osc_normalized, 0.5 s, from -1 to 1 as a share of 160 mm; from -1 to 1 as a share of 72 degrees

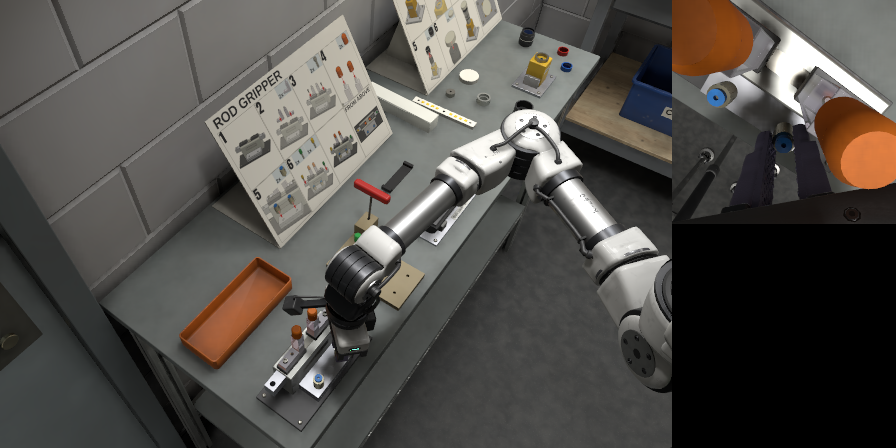R 567 294 939, 3 8 -100, 93 -38 0, 17. Base. Camera 199 556 1854, 51 -35 -78, -56 -83 0

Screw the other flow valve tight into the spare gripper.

[0.007, -0.001, -0.026, 0.002, 0.000, -0.014, 0.99, 0.000, 0.000, 0.000]
